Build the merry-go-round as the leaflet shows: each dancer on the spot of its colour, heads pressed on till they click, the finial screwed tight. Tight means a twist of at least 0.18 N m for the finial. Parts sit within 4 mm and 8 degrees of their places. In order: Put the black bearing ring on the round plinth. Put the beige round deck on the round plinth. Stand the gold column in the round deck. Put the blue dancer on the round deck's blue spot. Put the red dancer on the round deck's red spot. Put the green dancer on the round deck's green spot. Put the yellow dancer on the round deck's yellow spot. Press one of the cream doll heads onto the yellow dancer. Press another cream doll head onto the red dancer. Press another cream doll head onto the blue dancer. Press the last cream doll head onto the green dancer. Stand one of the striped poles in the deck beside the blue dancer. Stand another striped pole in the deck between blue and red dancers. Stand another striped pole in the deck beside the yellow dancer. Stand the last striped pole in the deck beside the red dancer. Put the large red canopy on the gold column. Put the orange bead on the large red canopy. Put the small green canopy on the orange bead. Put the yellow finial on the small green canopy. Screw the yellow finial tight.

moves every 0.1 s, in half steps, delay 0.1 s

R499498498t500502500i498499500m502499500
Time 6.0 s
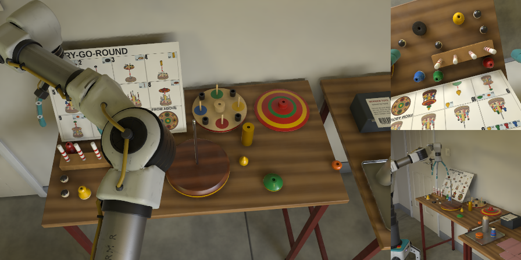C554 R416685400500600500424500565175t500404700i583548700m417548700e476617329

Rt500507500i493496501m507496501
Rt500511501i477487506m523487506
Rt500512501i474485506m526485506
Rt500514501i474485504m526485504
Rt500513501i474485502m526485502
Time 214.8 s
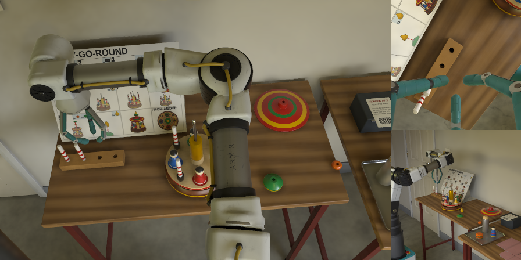C554 R420701392501600499512499401025t500481700i516509699m483509699e508626372

R415560519
R446552512
R473536505
hold
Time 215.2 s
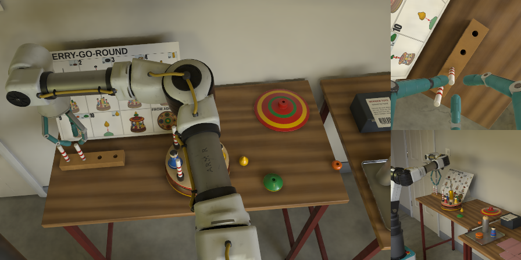C554 R405710396501600499512499401025t500481700i516509699m483509699e493633372

hold
hold
hold
hold
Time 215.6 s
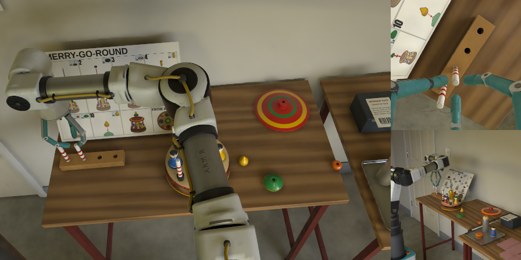C554 R404713397501600500512500401025t500481700i516509699m483509699e492635372

R499510498e500504500
R499524498e498510501
R499538498e497518502
R498546497e499524503
R498542497
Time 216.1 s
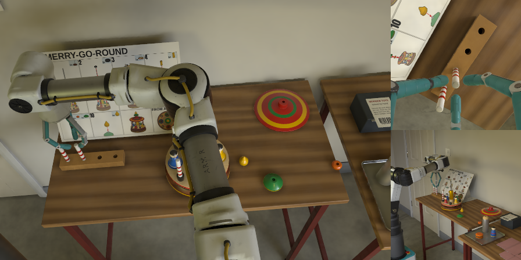C554 R404716397500600500512500401025t500481700i516509699m483509699e492636372

R498534497
hold
hold
R499502498
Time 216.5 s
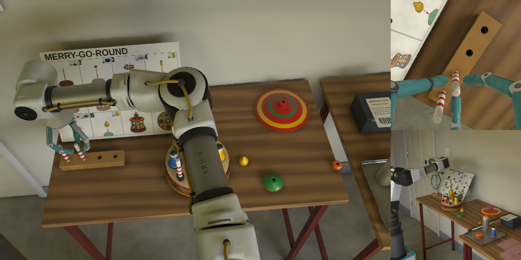C554 R404722397501600500512500401025t500481700i516509699m483509699e492639372

hold
hold
hold
Rt500504500i498499500m502499500
Rt500506500i496498500m507496500
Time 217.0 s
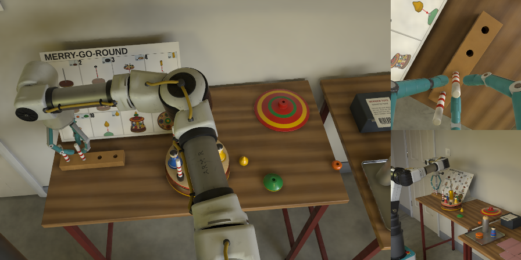C554 R404722397500600500512500401025t500481700i516509699m483509699e492639372

Rt500506500i496498500m504498500
Rt500506500i496498500m504498500
Ri496497500m504498500
Ri496497500
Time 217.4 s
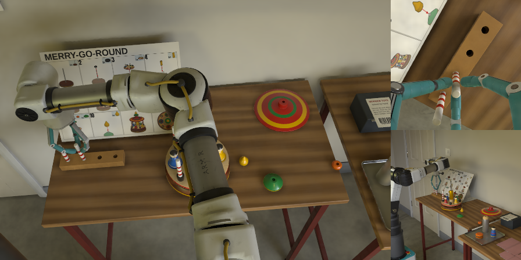C554 R404722397500600500512500401013t500489700i512507699m489507699e492639372

Rt500505498i494497498m505497498
Rt500510496i489494495m510494495
R498496497t500511495i487493494m513493494
R498486497t500511496i487492494m514493494
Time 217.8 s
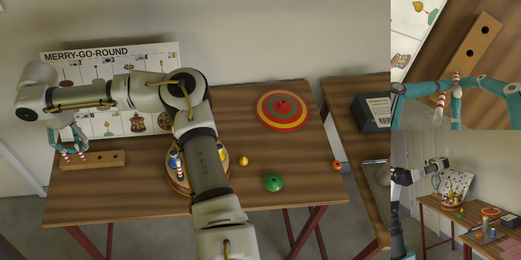C554 R404722397500600500512500401008t500491699i510506699m490505699e492639372

R499470498i486492494m514492494
R502444499m515492494
R508420502
R528404511e527452495
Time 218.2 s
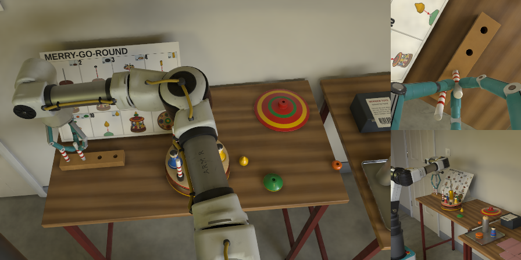C554 R404719397500600500512500401007t500492699i510506699m491505699e492637372

R550398521e547450497
R579400533e570452499
R598410538e584458500
R613420543e598466499
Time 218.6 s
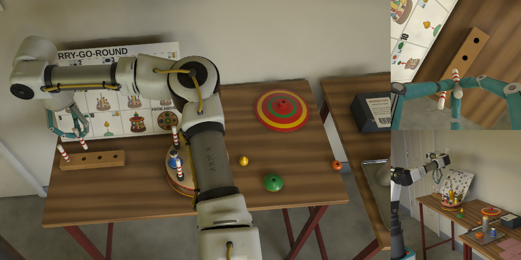C554 R410704400500600500512500401007t500492699i510506699m491505699e498630372

R624430541e604474497
R629440538e609478494
R635448532
R637456528
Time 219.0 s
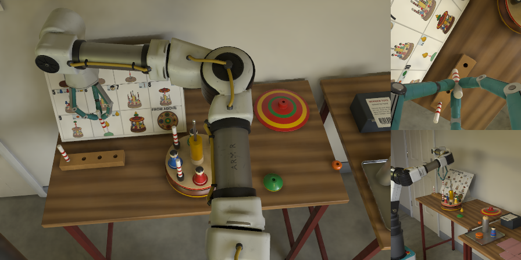C554 R429693407500600500512500401007t500492699i510506699m491505699e514624371

R641460524
R644468517e616498475
R646474512i485491494m515493494e616500471
R646480504e618502463
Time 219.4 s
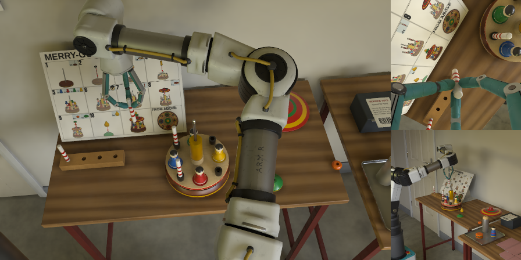C554 R451686411500600500512500401007t500492699i510506699m491505699e533623368

R646486497e619514460
R646496490e618522456
R646504485e617524449
R643520478e617530442
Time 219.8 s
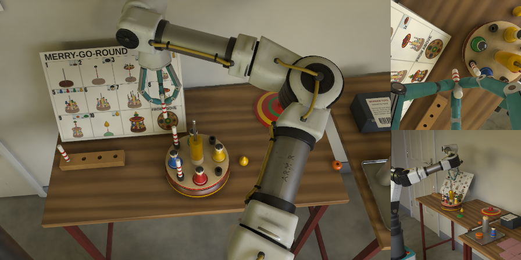C554 R475684411500600500512500401007t500492699i510506699m491505699e552624362

R637534475e610538442
R620556473e600546441
R598570475e582548450
R564572482e556540465
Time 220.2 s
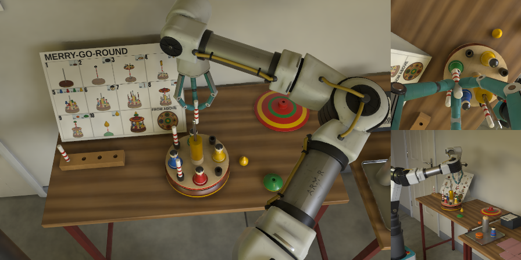C554 R497689408500600500512500401007t500492699i510506699m491505699e569629353

R536562490
R515540493
Rt500509497i484492493m516493493
hold
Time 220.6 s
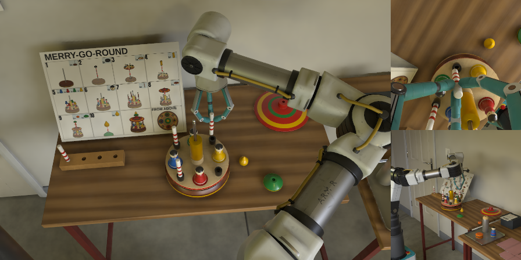C554 R505699406500600500512500401007t500492699i510506699m491505699e576634348

hold
R498498497
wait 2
R496502498499500498500
R496506500
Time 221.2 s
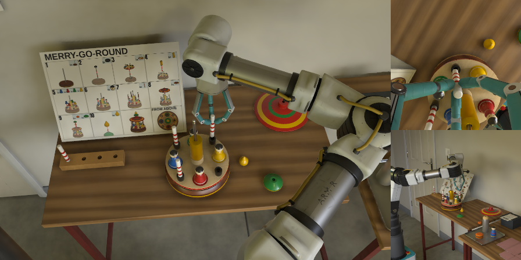C554 R505701406500600500512500401007t500492699i509506699m491505699e576635348

R496510500496500498500
R496512500495500496500
R497512499
R496512498
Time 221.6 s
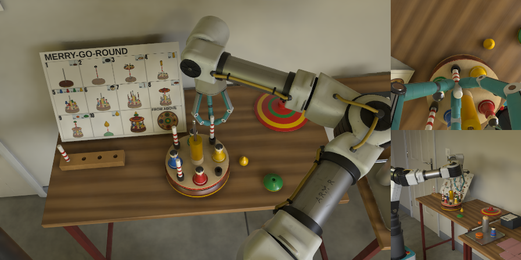C554 R505703406502600498512498401007t500492699i509506699m491505699e575635349

R498512497
R498514497
R499514498
R499514498
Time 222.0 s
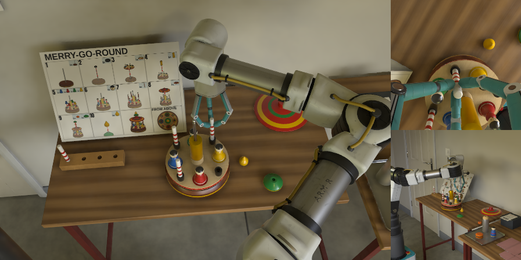C554 R505705406503600497512497401007t500492699i509506699m491505699e575636350

R499512498
R498512497
R498512497
R498512497
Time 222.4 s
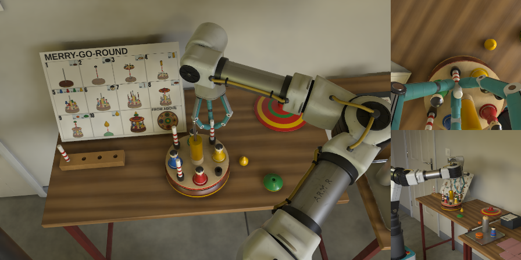C554 R505707406503600497512497401007t500492699i509506699m491505699e575637350

hold
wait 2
R499498498
hold
hold
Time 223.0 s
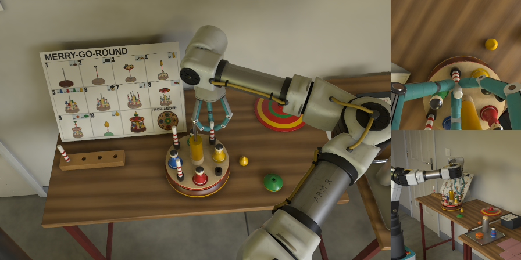C554 R505709406503600497512497401007t500492699i509506699m491505699e575638350

Rt500504499i492496497m508497497
R498496497t500501500i500500501m500500501
Rt500499500i501500500m499500500
Rt500498500i501501500m499501500
Ri501501499m499501499
